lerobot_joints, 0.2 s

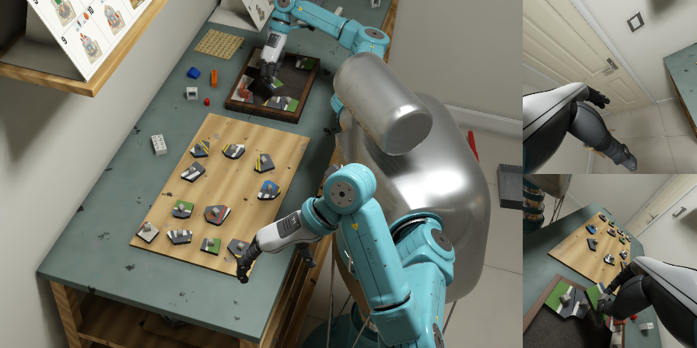R joints 124 123 -101 79 -67 98 92, 191 -631 121, 0 1 -100, 65 76 1, 5, tips 15 32 124, 16 59 125, 6 44 72. L joints 135 61 -63 107 98 -115 48, 388 310 475, 0 0 -100, -100 0 0, 96, tips 15 12 123, 21 -106 124, 4 -106 125. Torso joints 272. Base. Camera 583 1066 1509, -15 -68 -72, -98 19 2
{"right_j1.pos": 123.9, "right_j2.pos": 122.5, "right_j3.pos": -101.1, "right_j4.pos": 78.6, "right_j5.pos": -67.3, "right_j6.pos": 97.6, "right_j7.pos": 92.4, "right_grip.pos": 5, "right_thumb_x.pos": 15.3, "right_thumb_y.pos": 31.6, "right_thumb_z.pos": 123.9, "right_index_x.pos": 15.9, "right_index_y.pos": 58.9, "right_index_z.pos": 125.2, "right_middle_x.pos": 6.4, "right_middle_y.pos": 43.7, "right_middle_z.pos": 71.7, "left_j1.pos": 135.0, "left_j2.pos": 61.1, "left_j3.pos": -63.4, "left_j4.pos": 107.1, "left_j5.pos": 97.9, "left_j6.pos": -114.9, "left_j7.pos": 47.7, "left_grip.pos": 100, "left_thumb_x.pos": 15.2, "left_thumb_y.pos": 12.0, "left_thumb_z.pos": 123.1, "left_index_x.pos": 21.2, "left_index_y.pos": -105.7, "left_index_z.pos": 124.2, "left_middle_x.pos": 4.1, "left_middle_y.pos": -106.2, "left_middle_z.pos": 125.3, "t1.pos": 272.1, "forward.pos": 0.0, "left.pos": 0.0, "turn_left.pos": 0.0}

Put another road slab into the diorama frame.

{"right_j1.pos": 122.1, "right_j2.pos": 126.4, "right_j3.pos": -96.5, "right_j4.pos": 73.8, "right_j5.pos": -69.7, "right_j6.pos": 94.6, "right_j7.pos": 97.2, "right_grip.pos": 3, "right_thumb_x.pos": 15.4, "right_thumb_y.pos": 32.4, "right_thumb_z.pos": 124.2, "right_index_x.pos": 16.0, "right_index_y.pos": 57.8, "right_index_z.pos": 124.8, "right_middle_x.pos": 6.4, "right_middle_y.pos": 43.5, "right_middle_z.pos": 72.4, "left_j1.pos": 135.1, "left_j2.pos": 61.0, "left_j3.pos": -63.4, "left_j4.pos": 107.0, "left_j5.pos": 97.8, "left_j6.pos": -114.9, "left_j7.pos": 47.6, "left_grip.pos": 100, "left_thumb_x.pos": 15.2, "left_thumb_y.pos": 12.0, "left_thumb_z.pos": 123.1, "left_index_x.pos": 21.2, "left_index_y.pos": -105.7, "left_index_z.pos": 124.2, "left_middle_x.pos": 4.1, "left_middle_y.pos": -106.2, "left_middle_z.pos": 125.3, "t1.pos": 271.8, "forward.pos": -0.1, "left.pos": -0.2, "turn_left.pos": 0.0}
